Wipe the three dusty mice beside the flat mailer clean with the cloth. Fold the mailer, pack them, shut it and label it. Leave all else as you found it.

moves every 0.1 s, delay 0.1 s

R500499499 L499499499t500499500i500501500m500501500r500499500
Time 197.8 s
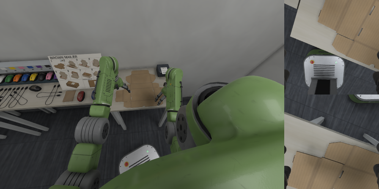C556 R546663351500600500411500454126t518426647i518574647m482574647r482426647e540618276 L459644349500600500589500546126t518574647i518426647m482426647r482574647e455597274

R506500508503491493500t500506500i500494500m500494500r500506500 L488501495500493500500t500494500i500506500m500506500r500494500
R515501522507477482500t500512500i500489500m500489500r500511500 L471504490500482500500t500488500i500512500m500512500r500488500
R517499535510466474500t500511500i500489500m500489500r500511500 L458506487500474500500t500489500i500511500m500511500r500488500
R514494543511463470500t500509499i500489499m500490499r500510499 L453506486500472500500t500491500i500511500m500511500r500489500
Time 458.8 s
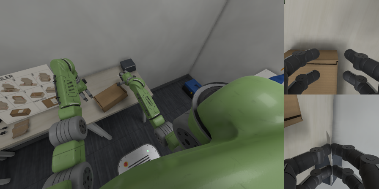C556 R460641385449544574473410536000t518494645i518505646m482505646r482495646e533633275 L405644344500600500433500574035t519526646i518475646m482474646r482526646e432599274

R475501447496493497500
R476500446496493497500
R476501446496493497500
R481501457496494498500
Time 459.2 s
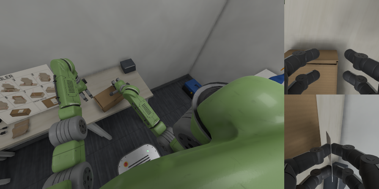C556 R450642364445550566467414538000t518494645i518505646m482505646r482495646e536633269 L405644344500600500433500574035t519526646i518475646m482474646r482526646e432599274

R490501477
hold
hold
hold
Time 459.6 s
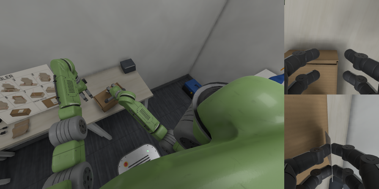C556 R446642355443553563464415539000t518494645i518505646m482505646r482495646e537632268 L405644344500600500433500574035t519526646i518475646m482474646r482526646e432599274

R501506499 L514503514e504495511
R501512499 L528506528
R502516499 L535507536500499500500
R503515499 L535507537
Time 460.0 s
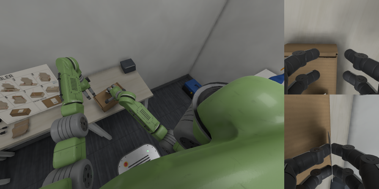C556 R446645355443553563464415539000t518494645i518505646m482505646r482495646e538633267 L412645352500600500433500574035t519526646i518475646m482474646r482526646e435597281

R503513498 L535507537
R502510497 L534507535
R501507497 L531508529
R501504497 L526509521
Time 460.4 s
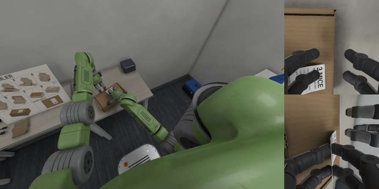C556 R447650355443553562464415539000t518494645i518505646m482505646r482495646e539634265 L426649366500600499433501574035t519526646i518475646m482474646r482526646e440592292

R501502498 L518511509
Rt500518490 L510512499
L505513494
L503511495
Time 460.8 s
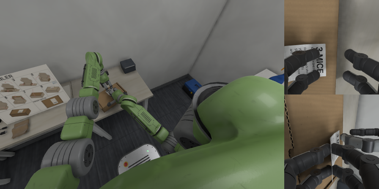C556 R447651354443553562464415539000t518494645i518505646m482505646r482495646e540634265 L432654370500600500433500574035t519526646i518475646m482474646r482526646e442594293

L502510497
L502511497
L501512497
Li500498502m500499502
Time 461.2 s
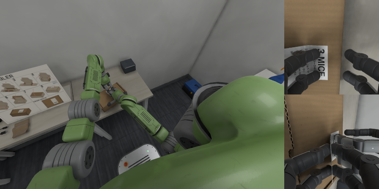C556 R447651355443553563464415539000t518494645i518505646m482505646r482495646e539634266 L433655370501600500433500574034t519526646i518476645m482476645r482526646e442595294

hold
Li500497503m500498502
Rt500514493i500476486m500476486r500523487 Lm500497502
Rt500505498i500491496m500491496r500508496 Li500496503m500497503
Rt500499500i500501500m500501500r500499500 Li500496503
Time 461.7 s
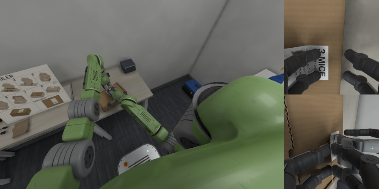C556 R447651355443553563464415539000t518494645i518505647m482505646r482495646e539634266 L433655370501600500433501574033t519526646i518476645m482476645r482526646e442594294

Rt500499500i500501500r500499500 Li500495503m500496503
Rt500498500i500502500m500502500r500499500 Li500495503m500496503
Rt500498500i500502500m500502500r500498500 Li500494504
Rt500494500i500507500m500507500r500493500 Lm500495503
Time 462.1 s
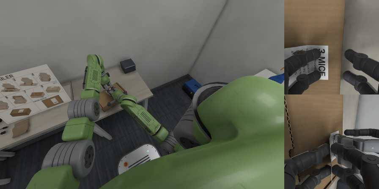C556 R447651355443553563464415539000t518492646i518507647m482507647r482493646e539634266 L433655370501600500433501574034t519526646i518476646m482476646r482526646e442594294

Rt500486500i500513500m500512500r500486500 L501513498500499501500
Rt501480500i500516500m500515500r500480499 Li500494503
Rt501482499r500482499 Li500493503m500495502
Rt501487499m500507500r500485499
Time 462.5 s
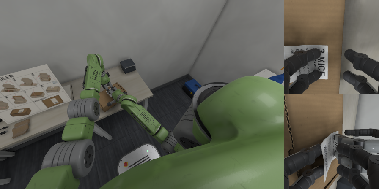C556 R446651355442552563464415538029t518475646i518520647m482520647r482480646e539634267 L433655370501600500432501573034t519526646i518476647m482475647r482526646e442594294

hold
Rt500503500i500493499m500494499r500502500 Li500494502m500496501
Rt500516497i500480493m500480493r500518495 Li500494502
Rt500528492i500464482m500465483r500533486
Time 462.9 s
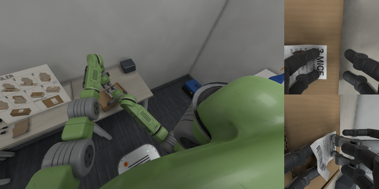C556 R446650355442553563464415538032t518471645i518519646m482519646r482479645e539634267 L433655370501600500432501573035t519526646i518475647m482474647r482526646e442594294

Rt500527490i500466480m500467481r500533483 L501513497
Rt500509497i500487494m500488494r500516492 Lm500497501
Rt500499501i500500501m500498500r500507498 Li500494502
Rt500493503i500506504m500505503r500500501
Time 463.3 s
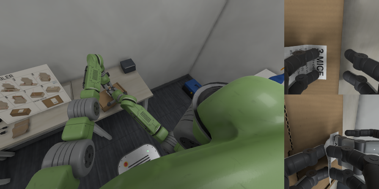C556 R447651355442553562464415539000t519488642i518500638m482502639r482491642e539634266 L433655370501600500432501573035t519526646i518474647m482473647r482526646e442594294

R501498499t500491502i500510504m500508503r500496501 Lm500498501
R501498499t500490502i500512504m500509503r500493501
R500498500t500492502i500511504m500510504r500492502
R500497500t500495501i500508503m500508503r500494501
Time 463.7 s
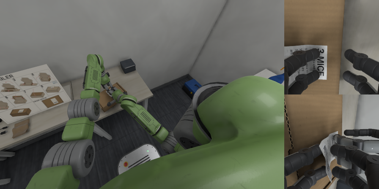C556 R447651355442553562464415539016t518478645i518510643m482510643r482485644e539634266 L433655370501600500432501573035t519526646i518475646m482474646r482526646e442594294

R500497500t500496501i500506502m500506502r500495501
R500498500i500504501m500504501 Li500493502
R500497499i500503501m500503501r500497501
R500497499t500498501i500503501m500503501
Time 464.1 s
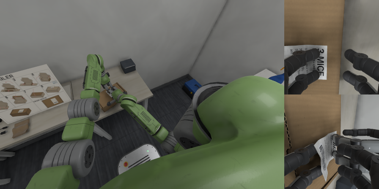C556 R447650355442553562464415539028t518473646i518517645m482518646r482479646e539634266 L433655370501600500432501573035t519526646i518475646m482474646r482526646e442594294

R500497499t500499500 Li500492503m500498502
R500497499t500499500
Ri500501500r500499500
Rt500499500i500501500m500501500 Lm500499502
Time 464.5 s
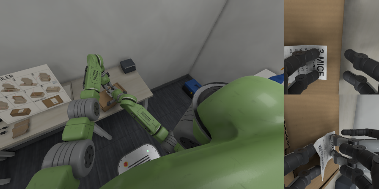C556 R447649355443553563464415539031t518472647i518519646m482520646r482477647e539634266 L433655370501600500432501573035t519526646i518475646m482474646r482526646e442594294

Rr500501499
Rt500501499i500498499m500498499r500503498
Rt500504499i500495498m500495498r500506498
Rt500504499i500494498m500494498r500507498 Li500492503
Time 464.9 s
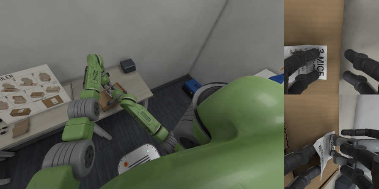C556 R447649355443553563464415539031t518472646i518519646m482519646r482477646e539634266 L433655370501600500432501574035t519526646i518475646m482474647r482526646e442594294

Rt500504499i500494498m500494498r500508498
R501499500t500501501i500509502m500508502r500496501
Rr500493501 Lm500500501
Rr500492501
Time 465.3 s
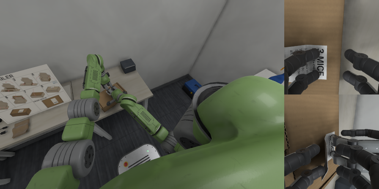C556 R447649355442553562464415539026t518476646i518518645m482518645r482479646e539634266 L433655370501600500432501573035t519526646i518475646m482474647r482526646e442594294

Rr500495501
Rr500497500
Rm500502500
R500500500m500502500 Li500491503
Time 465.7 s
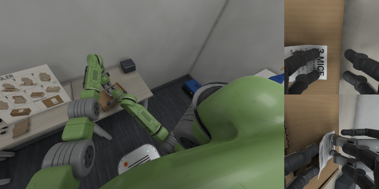C556 R447649355442553562464415539032t518476647i518523646m482523646r482473647e539634267 L433655370501600500432501573035t519526646i518475646m482474647r482526646e442594294

R502500499r500501500
R503500497i500502501m500503501
R504500495i500501500m500501500r500502499
R505500494r500503499
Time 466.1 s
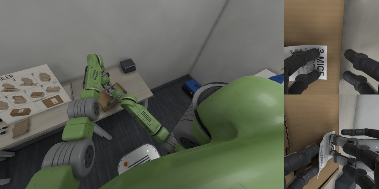C556 R447649354442553562464415539033t518476647i518525647m482525647r482473648e540634266 L433655370501600500432501573035t519526646i518475646m482474647r482526646e442594294

R507500494r500503498
R508500494 Lm500501501
R507499494r500501499
R504500496
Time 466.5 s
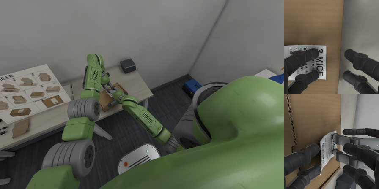C556 R449648352442553562464415539033t518476647i518525646m482525646r482476646e542633264 L433655370501600500432501573035t519526646i518474647m482474647r482526646e442594294

R503500496 Lm500501501
R503500496
hold
hold
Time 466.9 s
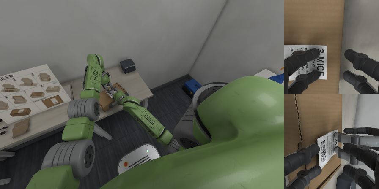C556 R451648350442553563464415539033t518476647i518525646m482525646r482476646e544633263 L433655370501600500432501573035t519526646i518475647m482474647r482526646e442594294

R500500500 Li500491503
hold
R501499500
R506494501497502496500
R511489504493504493500
R514489516492507491500
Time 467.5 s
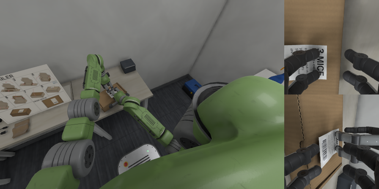C556 R453647350445556562462417542033t518476647i518525646m482525646r482476646e542632264 L433655370501600500432501573035t519526646i518475647m482474647r482526646e442594294

R515492528491510489500
R515493536491512488500 Li500490503m500501500
R515493537491512488500 L500511498
R516494538492508488500 L500502498
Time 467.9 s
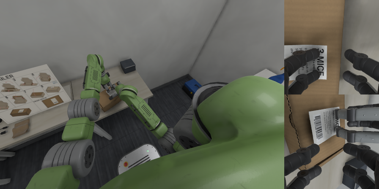C556 R460644362463571560458429557033t518476647i518525646m482525646r482476646e531627275 L433655370501600500432501573035t519526646i518475647m482474647r482526646e442594294

R517493539493502487500 L502492496
R518493539493493487500 L507486490
R518493538494485488500 L513484484i500500499
R517493535495480489500 L518490478i500507498m500499500
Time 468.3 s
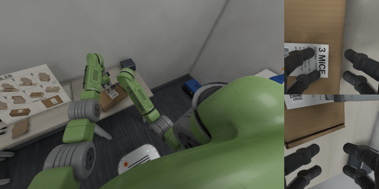C556 R467642376476582552445445563033t518476647i518525646m482525646r482476646e524620288 L435652367500600500432500573044t519526646i518466649m482475647r482526646e444596289

R515494532496478490500 L520495478i500508497
R513496532496477491500 L515503483
R512497532496477491500 L509509489i500503499
R512496533496477491500 L504513495
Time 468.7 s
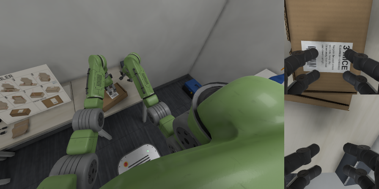C556 R473640391474589538421458544033t518476647i518525646m482525646r482476646e520612305 L441651360500600501432499573036t519526646i518474646m482474647r482526646e447602283

R511496529496479491500 L501514498
R508497517498487495500 L500514498
L500512497
R500499498 L501510495r500501501
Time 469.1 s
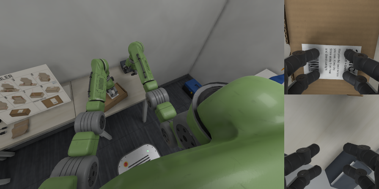C556 R477639400474593527409467525033t518476647i518525646m482525646r482476646e520606314 L442655359500600501432499573034t519524646i518474646m482474647r482524646e448604282

L501510496
Li500501500m500502500
Lt500496499i500507498m500507498r500494499
Lt500493498i500512496m500513496r500488497
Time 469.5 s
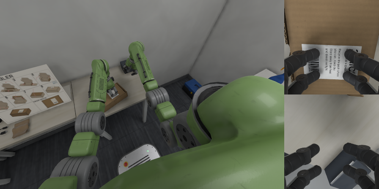C556 R477639401474592528409467525033t518476647i518525646m482525646r482476646e519606315 L442655360499600502432498573035t519525646i518475646m482475647r482526646e447604283

Lt500491498i500513496m500513496r500487497
Rt500496500i500503500m500503500r500496500 L502506495t500494499i500508498m500508498r500491498
Rt500491500i500509500m500509500r500490500 L502494494t500500501i500496501m500496501r500503501
Rt500487500i500513500m500513500r500487500 L500480495t500512502i500483503m500482503r500517503
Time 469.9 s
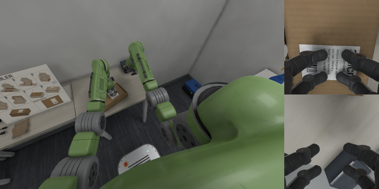C556 R477639400474593528409467525037t518473647i518526647m482526646r482474646e520606315 L442656359499600501432499573016t519519644i518488643m482488643r482514643e448604282

L494469495500498499500t500518503i500476504m500476504r500523504
Ri500506500 L487469489501496500500i500480502m500481502r500519502
L474479479502492501500i500489501m500489501
L464488472502489501500
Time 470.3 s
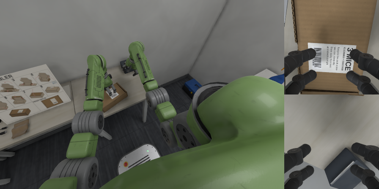C556 R477639400474593528409467525059t518462647i518537647m482538646r482463646e520606314 L439645356499600502429498571056t519536647i518465646m482465647r482536647e445601279

L457494468502486501500
L456495467503486501500i500499500
Re499501501 L456496467503486502500e486506474
L457496468503486502500
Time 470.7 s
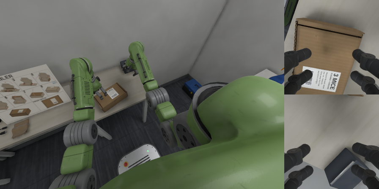C556 R477639400474593528409467525060t518462647i518538647m482538646r482463646e520606315 L422642344497600506417494556059t519537647i518462647m482462647r482538647e440605267

L457495468502486502500
L457496467502486502500
L457495468503486502500
L461496471503487502500
